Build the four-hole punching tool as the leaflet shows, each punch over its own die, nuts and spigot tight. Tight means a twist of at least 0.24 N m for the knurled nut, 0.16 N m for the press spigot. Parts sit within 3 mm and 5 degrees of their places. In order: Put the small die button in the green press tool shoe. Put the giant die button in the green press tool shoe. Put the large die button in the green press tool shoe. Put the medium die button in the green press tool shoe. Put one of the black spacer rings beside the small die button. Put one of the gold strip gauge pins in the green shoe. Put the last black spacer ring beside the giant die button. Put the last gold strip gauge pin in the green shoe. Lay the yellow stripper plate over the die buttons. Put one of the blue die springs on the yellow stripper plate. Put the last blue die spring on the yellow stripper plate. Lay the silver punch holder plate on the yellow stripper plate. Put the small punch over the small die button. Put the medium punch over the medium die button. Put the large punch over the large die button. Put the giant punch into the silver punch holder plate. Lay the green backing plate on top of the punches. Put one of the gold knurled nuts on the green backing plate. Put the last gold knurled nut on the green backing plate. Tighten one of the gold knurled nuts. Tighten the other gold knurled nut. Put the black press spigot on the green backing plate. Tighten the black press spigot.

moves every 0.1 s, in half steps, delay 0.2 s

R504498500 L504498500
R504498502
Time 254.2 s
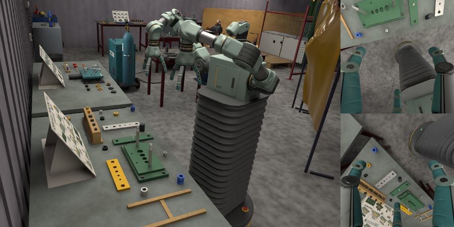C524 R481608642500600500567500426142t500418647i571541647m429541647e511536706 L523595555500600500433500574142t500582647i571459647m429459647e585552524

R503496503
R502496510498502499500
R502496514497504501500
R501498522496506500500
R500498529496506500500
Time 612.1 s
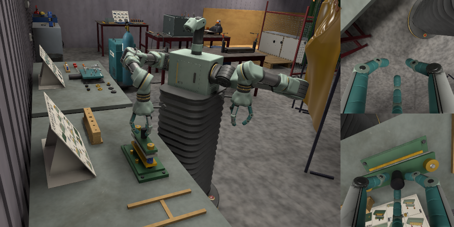C524 R481644519504600497458499409039t500472646i524514646m477514646e457577588 L588629528500600499465500594044t500530647i526485646m474485647e654590544

hold
R499496504500504500500t500503500i496498500m503498500
R499496504500506500500
R498496506498508499500t500503500i496498500m503498500
R498498506498508499500t500503500i496498500m504498500
R499498504500510500500t500503500i496498500m503498500
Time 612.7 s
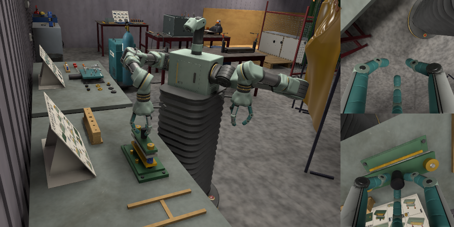C524 R481644519504600497456499410033t500475646i521512646m479512646e457577588 L588629528500600499465500594044t500530647i526485646m474485647e654590544

R500498503500514500500t500503501i500501500m504498500
R500498503500546500500t500503501i501500500m504498501
R500498503500582500500t500498500m504498500
R500498503500614500500m504497500e502510497
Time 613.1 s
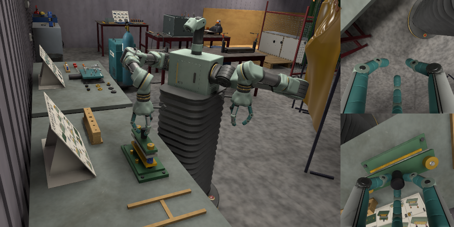C524 R481644519503600497445499416028t500478647i520512647m483510647e457577588 L588629528500600499465500594044t500530647i526485646m474485647e654590544

R500498503500630500500t500506498i493497498m505496497
R502498504500640500500t500516494i484491492m513491492
R503496502499642502500t500522491i477487487m521485486
R502496501499642502500t500522490i478487487m522484485
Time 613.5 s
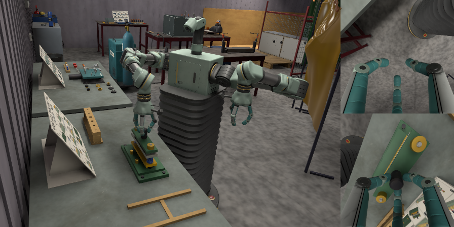C524 R481645519500600496403499476024t500478647i517510646m485510647e457578588 L588629528500600499465500594044t500530647i526485646m474485647e654590544

R500494500499642502500i479487487
R499494502499644502500t500520490m522484484
R499496502499644502500i480486487m522483484
R499496502499644502500
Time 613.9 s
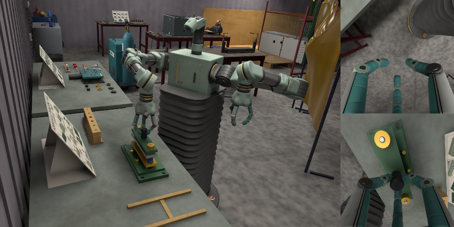C524 R481645519496600498419498559023t500479646i516511646m485511646e459578587 L588629528500600499465500594044t500530647i526485646m474485647e654590544

R497496500499642502500
R497496500499642502500
R494496501499642502500
R494494501499644502500
